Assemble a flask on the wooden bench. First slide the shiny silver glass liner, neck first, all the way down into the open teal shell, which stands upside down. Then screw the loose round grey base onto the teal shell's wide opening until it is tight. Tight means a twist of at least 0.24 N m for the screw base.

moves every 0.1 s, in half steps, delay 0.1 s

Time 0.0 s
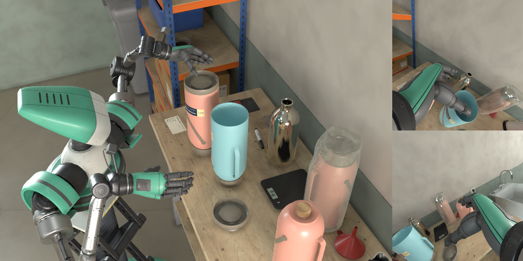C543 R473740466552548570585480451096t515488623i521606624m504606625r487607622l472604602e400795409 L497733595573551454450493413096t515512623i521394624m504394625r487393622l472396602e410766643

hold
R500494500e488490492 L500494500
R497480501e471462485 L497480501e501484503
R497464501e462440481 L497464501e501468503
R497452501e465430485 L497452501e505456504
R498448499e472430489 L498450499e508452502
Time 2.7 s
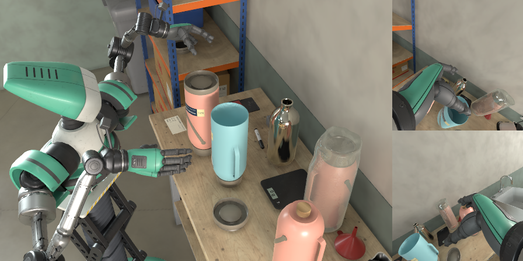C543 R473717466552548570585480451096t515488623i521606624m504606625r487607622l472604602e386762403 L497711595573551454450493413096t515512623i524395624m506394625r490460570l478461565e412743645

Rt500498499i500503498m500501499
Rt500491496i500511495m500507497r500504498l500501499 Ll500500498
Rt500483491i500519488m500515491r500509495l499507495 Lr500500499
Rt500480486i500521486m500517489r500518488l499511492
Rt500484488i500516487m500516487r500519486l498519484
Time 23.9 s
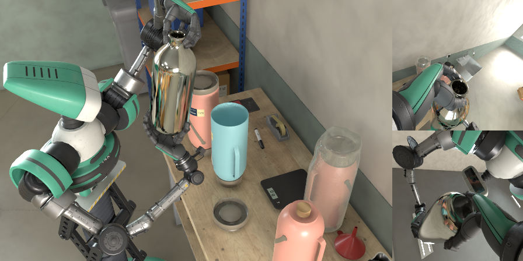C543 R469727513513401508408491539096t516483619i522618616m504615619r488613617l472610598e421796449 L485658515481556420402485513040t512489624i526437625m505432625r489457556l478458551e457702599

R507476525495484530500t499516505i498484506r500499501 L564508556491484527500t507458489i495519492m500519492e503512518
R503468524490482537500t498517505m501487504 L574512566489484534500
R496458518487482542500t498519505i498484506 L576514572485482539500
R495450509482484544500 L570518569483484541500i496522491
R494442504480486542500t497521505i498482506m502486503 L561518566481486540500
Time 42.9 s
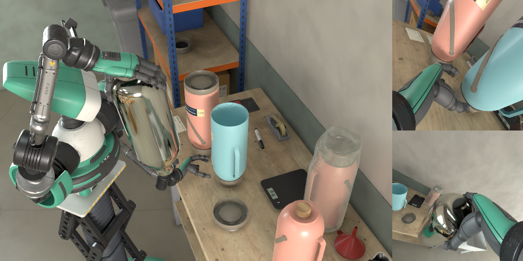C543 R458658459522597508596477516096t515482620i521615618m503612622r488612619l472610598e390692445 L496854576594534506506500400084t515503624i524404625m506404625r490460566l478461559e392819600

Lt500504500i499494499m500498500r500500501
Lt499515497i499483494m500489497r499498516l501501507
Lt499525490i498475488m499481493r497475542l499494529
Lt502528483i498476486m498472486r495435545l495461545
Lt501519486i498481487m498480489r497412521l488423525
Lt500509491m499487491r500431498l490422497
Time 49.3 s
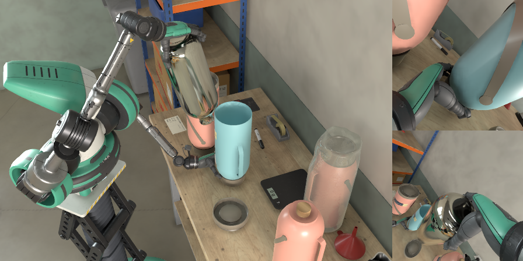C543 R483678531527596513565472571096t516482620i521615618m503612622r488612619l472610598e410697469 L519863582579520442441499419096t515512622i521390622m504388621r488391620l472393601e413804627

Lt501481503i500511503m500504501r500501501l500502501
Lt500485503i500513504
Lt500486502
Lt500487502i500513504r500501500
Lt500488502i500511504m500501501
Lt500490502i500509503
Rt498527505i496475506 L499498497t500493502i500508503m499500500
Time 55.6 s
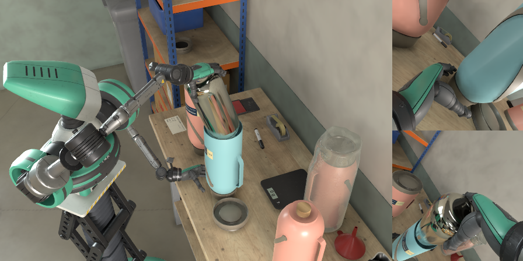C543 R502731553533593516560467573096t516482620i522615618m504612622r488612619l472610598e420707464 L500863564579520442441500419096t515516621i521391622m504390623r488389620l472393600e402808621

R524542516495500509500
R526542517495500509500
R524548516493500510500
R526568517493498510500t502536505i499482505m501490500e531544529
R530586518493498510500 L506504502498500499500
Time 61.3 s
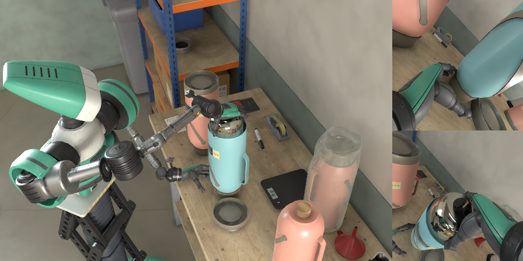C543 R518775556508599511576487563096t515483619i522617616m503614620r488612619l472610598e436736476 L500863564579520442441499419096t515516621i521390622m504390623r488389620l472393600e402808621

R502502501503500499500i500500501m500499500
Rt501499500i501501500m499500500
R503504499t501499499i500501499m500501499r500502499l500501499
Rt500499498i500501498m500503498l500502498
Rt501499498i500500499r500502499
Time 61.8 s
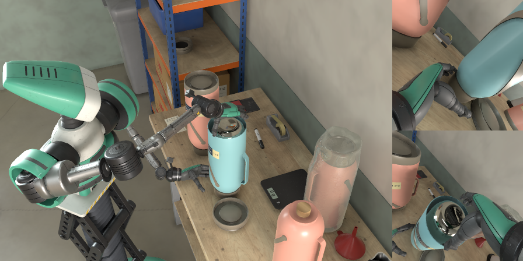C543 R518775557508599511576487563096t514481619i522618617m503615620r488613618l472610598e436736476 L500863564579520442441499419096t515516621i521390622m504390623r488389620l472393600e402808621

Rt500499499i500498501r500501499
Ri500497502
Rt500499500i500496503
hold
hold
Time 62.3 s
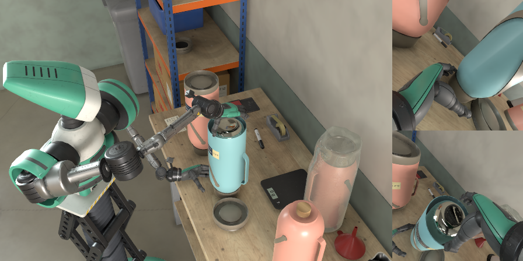C543 R518775557508599511576487563096t514480618i522615618m503617618r488614617l472612596e436736476 L500863564579520442441499419096t515516621i521390622m504390623r488389620l472393600e402808621

hold
R499498497t500494498i500506496m500506496r500508495l500506495 L500498500500496500500t500505497i500495497m500494497r500495496l500494496
R495492496t504485489i500513490m501511491r500513490l499510491 L502498501500492500500t500510494i500489493m500489493r500490493l500493494
R489482494t502483485i500515489m501512491r500511491l498509491 L503496499500486500500t500515491i500484489m500484489r500486490l499489490
R482472490t498490490m501508493r500508493l498508492 L504496499500482500500t500515489i500484488m500485488r500485488l498487488
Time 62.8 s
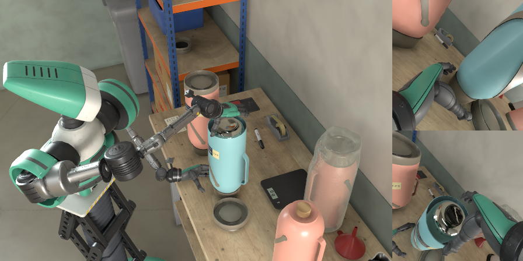C543 R517774556508599511576487563096t517470614i522622613m503624613r488624611l471619590e436735475 L501862564581520445444499417096t515523618i521383618m504383619r488382615l472389597e401809620

R470466482t498496495r500506495 L504496499500476500500t499511490m500490491
R459462476t500499499i499502499r500504497l499503496 L507496498502472501500t500506494i500495495r500494495
R443460467e477454440 L508494496502470501500t500502496l499496495
R433458460500500500500 L508494496500468500500l499497496
R430462448501502498500 L509496492500468500500t500500499l499497496
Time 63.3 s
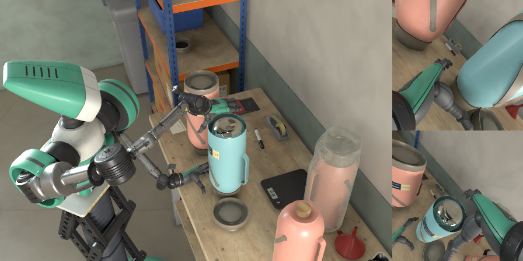C543 R505764549509599511576486563096t515464606i521630607m504630608r487631605l470623586e430724460 L503861565593520470469500405096t515536606i521370607m504370608r488369605l470378587e397818606

R437468436502506494500 L510496488500470500500
R452476422503510490500e445464415 L511498485499470502500e523526447
R465484411504514489500 L512500481499472502500e540524454
R481492402505518485500 L516500482500474500500e544520460
R490498394504522480500 L519500485500478500500e546516467
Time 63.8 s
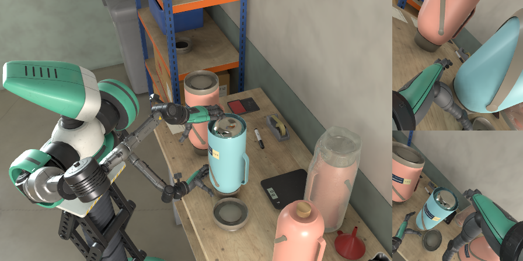C543 R493758527521597513581475554096t515464606i521630607m504630608r487631605l470623586e415715437 L506861561598520496496500400096t515536606i521370607m504370608r488369605l470376585e403825592

R492498393504522480500 L521500492499484502500e541510477
R492498394506522481500 L521500500499490502500e531506487
R492498394506522481500 L518500508500494500500e521502494
R492498394504522480500 L514498515500496500500e512500502
R494498393504522480500 L508498521500498500500
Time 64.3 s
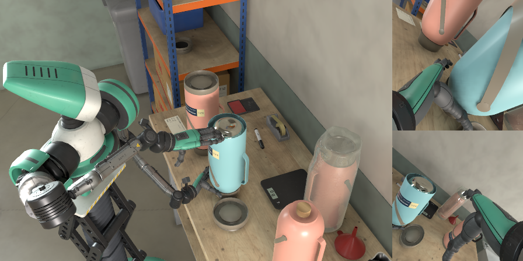C543 R492757498543590512583456534096t515464606i521630607m504630608r487631605l470623586e396718418 L511861562598521506506500400096t515537605i521370607m504370608r488369605l470376585e411826588

R494500393504522480500 L504498527t501500501
R494500395505522478500 L501500530
R493498397505522478500 L499500529
R493498397504522480500 L499500529
R494498395504522480500 L499500529t501499500
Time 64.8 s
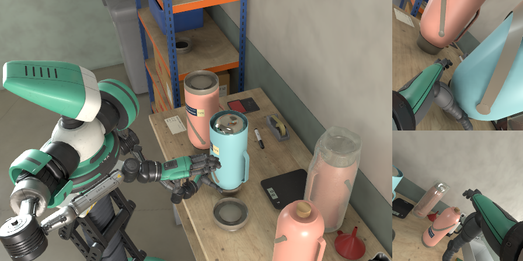C543 R491756471560580506578440516096t515464606i521630607m504630608r487631605l470623586e382730406 L512861569598521506506500400096t514537606i521370607m504370608r488369605l470376585e410825592

R496498396507522479500e436550477 L499498529
R495500398507520479500e438544484 L499498529
R496500408504518482500 L499500529
R497500424502518486500 L500500527t502499501
R498500447504514489500 L498500525
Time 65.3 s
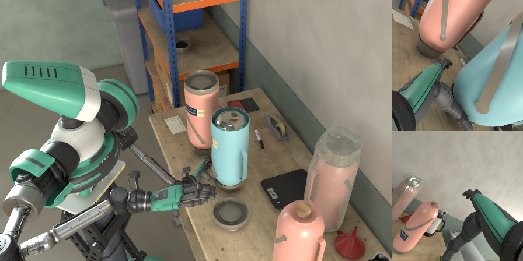C543 R489756444574568498568426499096t515464606i521630607m504630608r487631605l470623586e365743401 L511861576598521506506500400096t514537606i521370607m504370608r488369605l470376585e408823597

R498498466502508492500 L499500523
R501498484 L501500517
R501500496 L501500511
hold
hold
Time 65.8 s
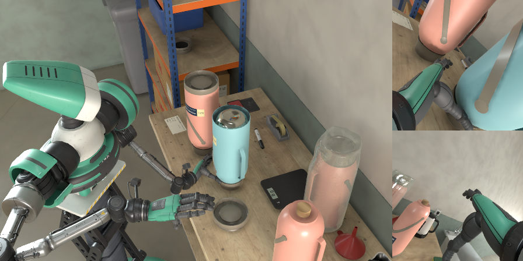C543 R489756437576564495564423495096t515464606i521630607m504630608r487631605l470623586e361746401 L511861581598521506506500400096t515536606i521370607m504370608r488369605l470376585e407822600

hold
hold
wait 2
R502500501
Lt499500500
hold
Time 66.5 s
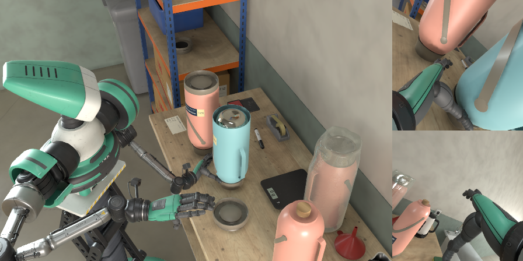C543 R490756437576564495564424495096t515464606i521630607m504630608r487631605l470623586e362746401 L511861581598521506506500400096t516536606i521370607m504370608r488369605l470376585e407822600

hold
L493498496
L486496491
L475494486
L466492481500502500500e484498505
L459490472498508499500e479492512
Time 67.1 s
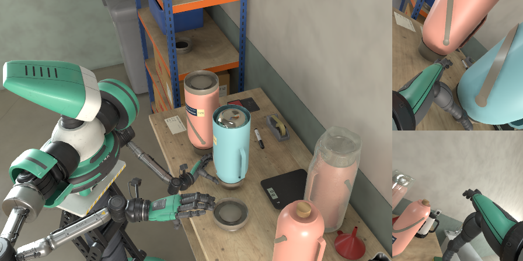C543 R490756437576564495564424495096t515464606i521630607m504630608r487631605l470623586e362746401 L507860578598521506506500400096t515536606i521370607m504370608r488369605l470376585e405822600

L459488464496514499500e476488517
L461486458492522498500
L465488453490532497500
L468486450489540494500
L471484447487544494500
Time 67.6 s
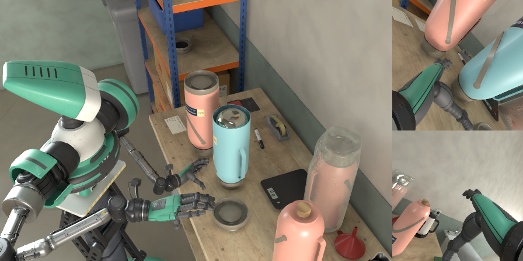C543 R490756437576564495564424495096t515464606i521630607m504630608r487631605l470623586e362746401 L497856566597519485486494401096t515536606i521370607m504370608r488369605l470376585e398818606

L473484445487546496500
L475486446487544496500e517468552
L479488453489540496500
L483490461490534497500
R500498500 L486492472492524498500
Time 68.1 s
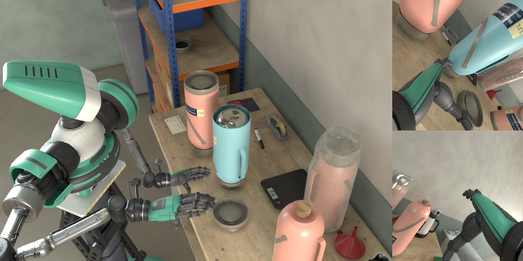C543 R490756437576564495564424495096t515464606i521630607m504630608r487631605l470623586e362746401 L490852551584511447448484416096t515536606i521370607m504370608r488369605l470376585e401810619

L491496482496514499500
L496498492498506499500
L499498497
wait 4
L502500501
hold
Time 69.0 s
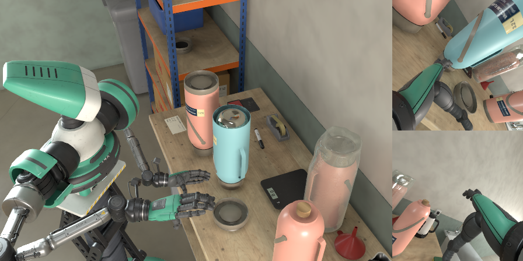C543 R490756437576564495564424495096t515464606i521630607m504630608r487631605l470623586e362746401 L488852547579509439441482421096t515536606i521370607m504370608r488369605l470376585e402808622

L502500501
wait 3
Li500501501
Lt500496505i501506507m500503504r500508504l500500501
Lt503489511i501517514m501511510r499546510l501520516
Lt499480514i502519514m502514512r501581488l505558518
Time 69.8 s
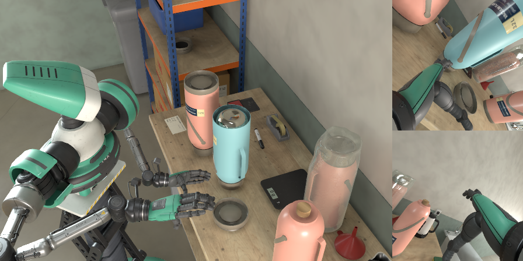C543 R490756437576564495564424495096t515464606i521630607m504630608r487631605l470623586e362746401 L488852547579509439441482421096t515534609i522373611m504371610r488374607l470376585e403808622

Lt502481512i502518511m502516512r502577465l509580490
Lm501515509r501545456l508563461
Lt500493503r500514470l505529458
Li500502501m500506502r501502490l501505478
Lr501500498
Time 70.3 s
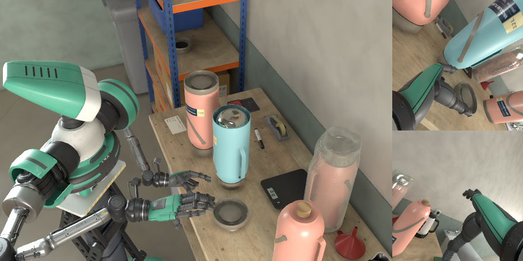C543 R490756437576564495564424495096t515464606i521630607m504630608r487631605l470623586e362746401 L488852547579509439441482421096t516513623i524393624m506393625r489460570l479461564e403808622

L501498498500502500500t499500500r501500498l500500498
L505496491501504498500
L511490480499510496500
L515482465499516491500r500500498e508508494
L523476448500524487500e508512488
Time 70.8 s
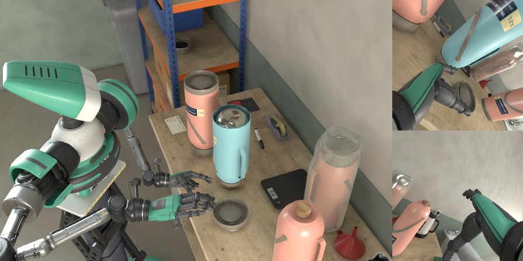C543 R490756437576564495564424495096t515464606i521630607m504630608r487631605l470623586e362746401 L489850544575507435436483425096t515512623i524394624m506394625r490460567l478461560e404809621

L527470435503530484500e516516484
L526466424505536483500e522516484
L523464415508540482500e525520481
L521464408513544479500e528520478
L518466403520548477500e534522473
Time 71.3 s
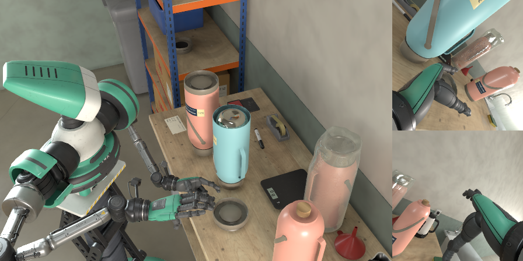C543 R490756437576564495564424495096t515464606i521630607m504630608r487631605l470623586e362746401 L495842523552501414414498448096t515512623i524394624m506394625r490460566l478461560e410814616

L516474404526550477500e538520472
L515484408532550479500e541520469
L515494414538546479500e544518466
L519506426547542479500e547516465
L527518441552538483500e548514463
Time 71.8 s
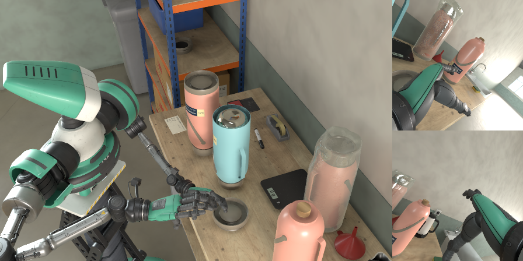C543 R490756437576564495564424495096t515464606i521630607m504630608r487631605l470623586e362746401 L498838498512521403403525494096t515512623i524394624m506394625r490460566l478461560e422819607

L538526460557532485500e548512461
L549530478561524486500e549508459
L559530498564514489500e549506459
L567526515563506493500e549502459
L572520531563498495500e547500458
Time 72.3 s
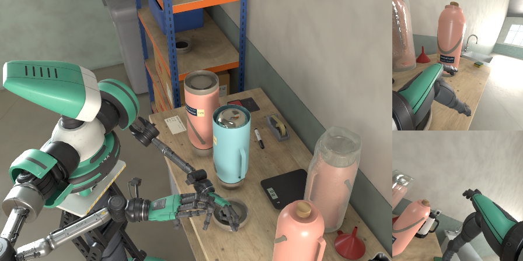C543 R490756437576564495564424495096t515464606i521630607m504630608r487631605l470623586e362746401 L509847491495565424409529530096t515512623i524394624m506394625r490460566l478461560e433821598

L575508543559492498500e546496460
L571500552555486499500e545492464
L565492559551484499500e540490467
L558486561546482502500e538490468
L548478560539480504500e534488471
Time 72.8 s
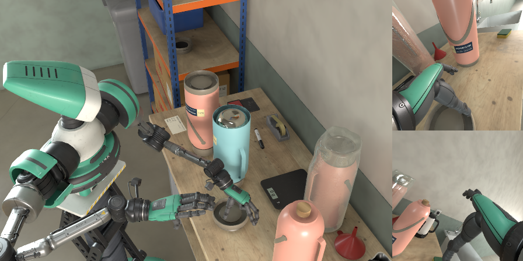C543 R490756437576564495564424495096t515464606i521630607m504630608r487631605l470623586e362746401 L530850507501596471406511533096t515512623i524394624m506394625r490460566l478461560e447819587

L539476555532478504500e529488476
L531476548527480502500e525488481
L521480538522484503500e520492483
L514484530516488501500e515494486
L509486518510492501500
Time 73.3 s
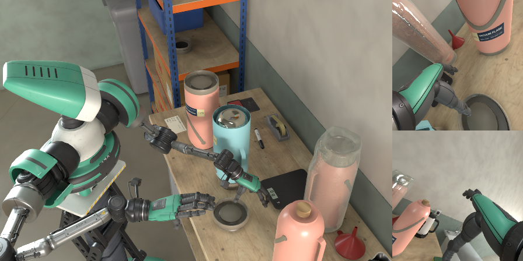C543 R490756437576564495564424495096t515464606i521630607m504630608r487631605l470623586e362746401 L539844521500600496401501517096t515512623i524394624m506394625r490460566l478461560e453816582

L504492508
L501498503502500501500
hold
hold
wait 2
L498502499t500498501i500502501m500502500
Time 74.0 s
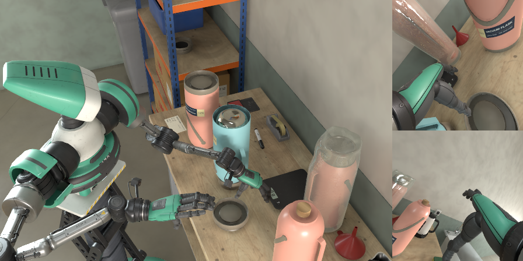C543 R490756437576564495564424495096t515464606i521630607m504630608r487631605l470623586e362746401 L540843523500600500401500515096t515512623i524394624m506394625r490460566l478461560e454816581

Lt500493501i500508501m500508500
L500506500t500489501i500512501m500512500
L500510500t500488501i500512500m500512500
L498512499t500487500i500511500m500512500
L499514497t500488500i500512500m500512500
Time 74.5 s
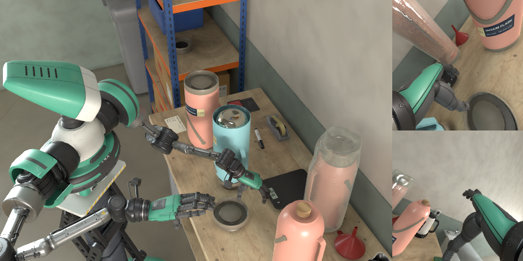C543 R490756437576564495564424495096t515464606i521630607m504630608r487631605l470623586e362746401 L540845523500600500401500515075t515498625i524409625m506408625r490460566l478461560e453816581

L499514497t500488500i500512500m500512500
L500514500t500487500i500512500m500512500
L500514500t500489500i500512500m500512500
L498516499t500490500i500512500m500512500
L498514499t500491500i500511500m500512500
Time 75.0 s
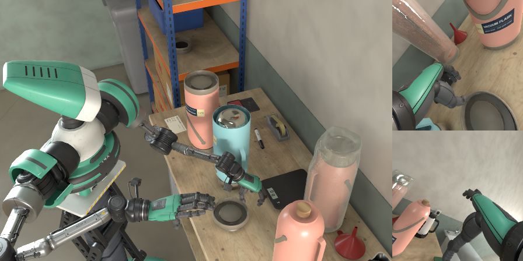C543 R490756437576564495564424495096t515464606i521630607m504630608r487631605l470623586e362746401 L539849522500600500401500515038t515481624i524428626m506427625r490460566l478461560e452817581

L498514499t500491500i500506500m500505500
L500514500t500497500i500503500m500504500
L501516498t500496500i500501500
L499514497t500498499i500503499m500503499l501500499
L498514499t500492498i499505499m500505499r500500498l501500498
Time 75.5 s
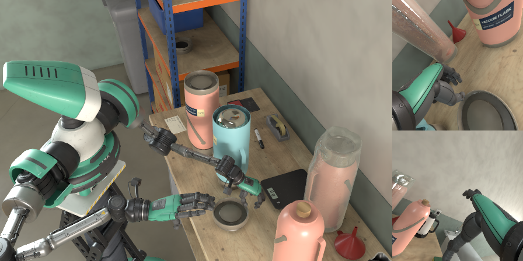C543 R490756437576564495564424495096t515464606i521630607m504630608r487631605l470623586e362746401 L539853522500600500401500515023t515473624i524435625m506435625r490460566l478461560e451817581

L500514500t500499500i499500500m501500500r500500499l501500500
L500514500i500498501m500499501r500500501
L500514500r500500501l500500501
L498514499m500499500
L498514499500498500500
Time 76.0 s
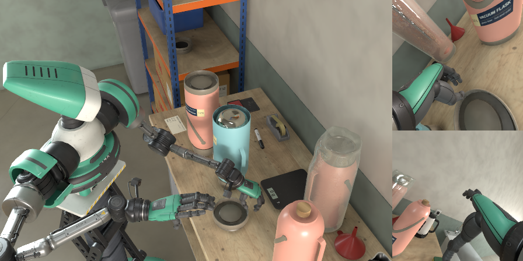C543 R490756437576564495564424495096t515464606i521630607m504630608r487631605l470623586e362746401 L539857522500600500401500515022t515471624i524435626m506435626r490460566l479461560e450818581

L499514497
L499516497
L500516500
L500518500
L500520500
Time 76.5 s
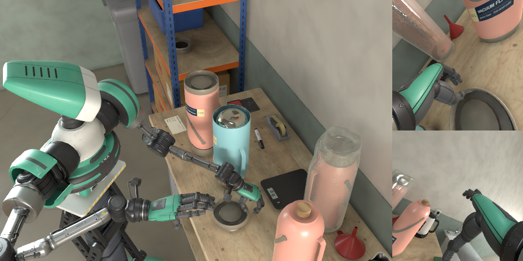C543 R490756437576564495564424495096t515464606i521630607m504630608r487631605l470623586e362746401 L539862522500600500401500514022t515472624i524435626m506435625r490460566l479461560e450819580

L500520500
L500518500
L500518500
L500516500
L500510500
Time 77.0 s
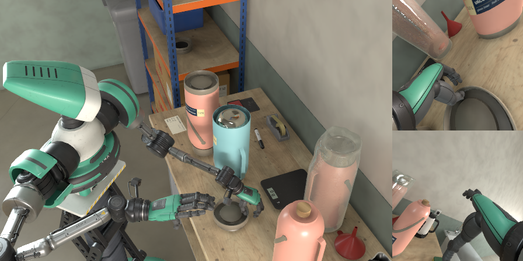C543 R490756437576564495564424495096t515464606i521630607m504630608r487631605l470623586e362746401 L539866521500600500401500514022t515472624i524435626m506435625r490460566l479461560e449819580

L500506500
Lt500497500i500504500m500502500
Lt500495500i500506500m500505500
Lt500495500i500507499
Lt500494500i500507500m500505500
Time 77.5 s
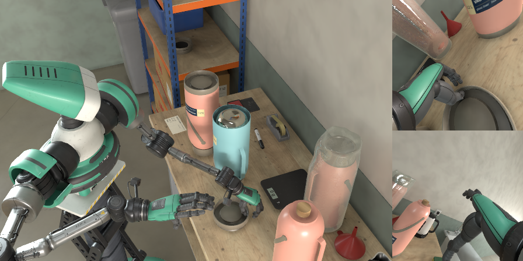C543 R489755437576564495564423495096t515464606i521630607m504630608r487631605l470623586e362746401 L539867521500600500401500514016t515471625i524440626m506439625r490460566l479461560e449819579

Lt500499500i500506500m500505500
Li500505500m500505500
Li500506499m500505500
Lm500505500
Li500503500m500505500
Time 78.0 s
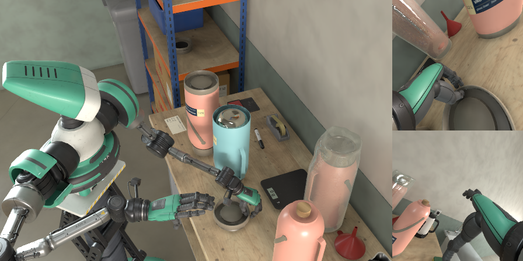C543 R489756437576564495564423495096t515464606i521630607m504630608r487631605l470623586e362746401 L539867521500600500401500514007t514470625i524449625m506446625r490460566l479461560e449819579

Lt501493498i499501499m500501499
Lt502480494i498507497m499506496r500500498l500500498
Lt504467486i496513493m499511492r500500497
Lt505462480i495519490m498515490l501500497
Lt505465481i495520489r500500497
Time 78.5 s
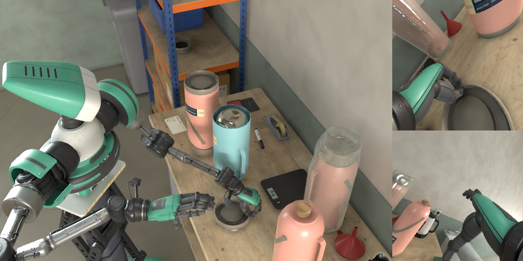C543 R489756437576564495564423495096t515464606i521630607m504630608r487631605l470623586e362746401 L539867521500600500401500514000t515463623i522449625m508449623r490460564l479461558e449819579

Lt505464481i495521489m496516491r500500497l501499497
Li495521489
Lr500500497l500500498
Li494520490r500500497l500500498
hold
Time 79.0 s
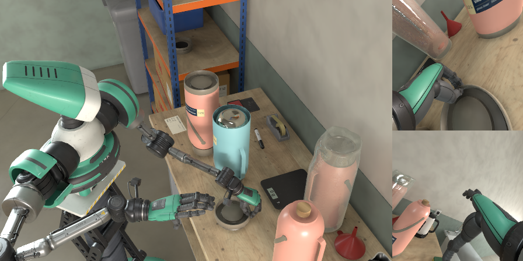C543 R489756437576564495564423495096t515464606i521630607m504630608r487631605l470623586e362746401 L539867521500600500401500514000t515463623i523450625m507450624r490460560l479460555e449819579

Lr500499497l500499498
hold
hold
L499500502i494520489r499499499l500499499
L497492501
L499472497t505467483i495518490m498514491r499499499l500499499
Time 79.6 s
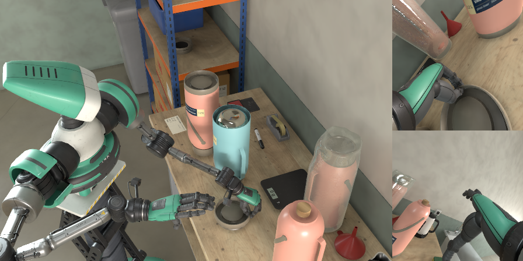C543 R490756437576564495564424495096t515464606i521630607m504630608r487631605l470623586e362746401 L539866521500600500401500514000t515463623i524451625m507450624r490459557l478459552e449819580

L500450494t504474489i496514493m498511493r500499499l500499499
L497428489t504475489r500498499
L495412484t504473488i497516492
L496400480t505468485i499519491m498512493
L497396478t506464482i498520489m498514492
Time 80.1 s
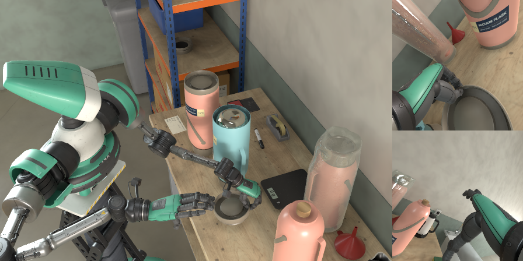C543 R490756437576564495564424495096t515464606i521630607m504630608r487631605l470623586e362746401 L538846518500600500401500514000t514464624i521450625m507450623r490457556l478458551e453817578

L495394477t506463480m498515490
L495394477i495518490
L495392482i495516491m498516490
L494392486500498500500
L495392490500494500500
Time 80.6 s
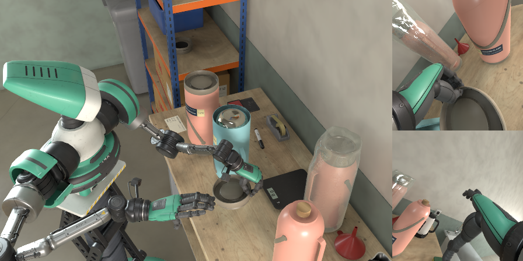C543 R490756437576564495564424495096t515464606i521630607m504630608r487631605l470623586e362746401 L537820513500600500401500514000t513464623i523452624m506450623r490457556l478458551e460812572

L496392494502490501500e545456470
L494392500502490501500
L495392503500488500500
L495398503499488502500
L494404500499490502500e544432493
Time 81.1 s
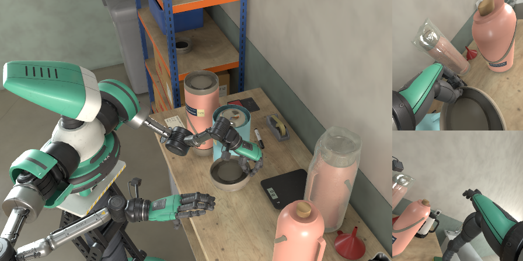C543 R490756437576564495564424495096t515464606i521630607m504630608r487631605l470623586e362746401 L536788512500600500400500503000t514464623i523452624m506450624r490457556l478458551e473797561

L494406500500492500500e568390562
L493410508502490501500e571356598
L493426527501484503500e547362589
L490440539499482502500e521392572
L487460553497480501500e505418571
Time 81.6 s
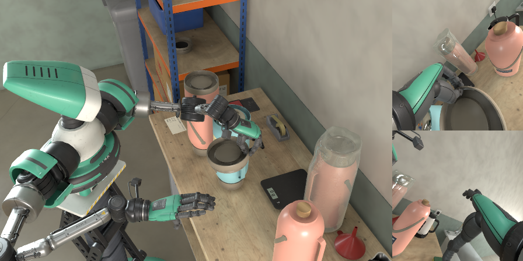C543 R490756438576564495564424495096t515464606i521630607m504630608r487631605l470623586e362746401 L534766516501600501400501490000t514464623i523452624m506450624r490457556l478458551e486766580

L486478565497478501500t508463481i495517491e493434582
Re500498500 L483492574499478502500e486452582
L483500581499476502500e479464577
L485498581499476502500e473464571
R499502502 L483502581501476503500e470470566
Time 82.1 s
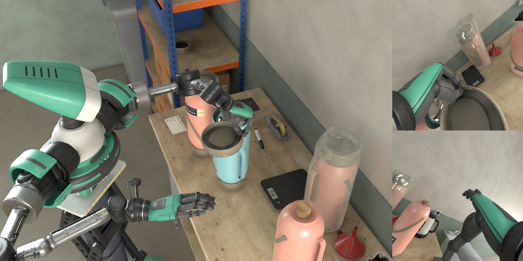C543 R490756437576564495564424495096t515464606i521630607m504630608r487631605l470623586e362746401 L530763536501600500405501469000t514464624i523451625m506450624r490457556l478458551e482753601

L483500579501476503500e468472561
L483500579499476502500e462470561
L484500575500478500500e461476555
L486498565500480500500e468484542
L488496551501484503500i495518490e476488530
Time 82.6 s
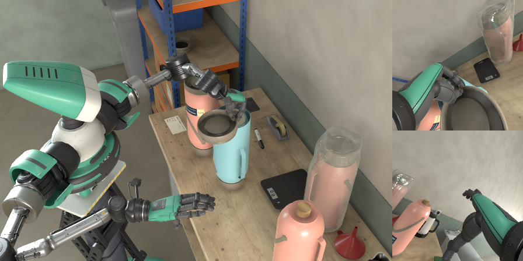C543 R489756437576564495564423495096t515464606i521630607m504630608r487631605l470623586e362746401 L525763557501600499414501449000t514464624i523451625m506450624r490457556l478458551e472746617

L493500536501490503500t507466483i495517491m498515491e484492518
L498500518500494500500t506474488i496513493m499511493e491496510
L500498506t506474489m499511494e494496506
Li495512494
Lt505473488i494510495m503508495
